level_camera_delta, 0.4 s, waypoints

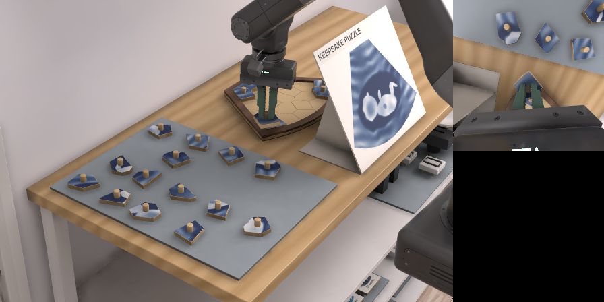R 93 801 1426, 0 100 -1, -96 0 28, 10. Base. Camera 874, 0 53 85, 100 -1 0

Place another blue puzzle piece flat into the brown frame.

R548510575500472500490 B500500500
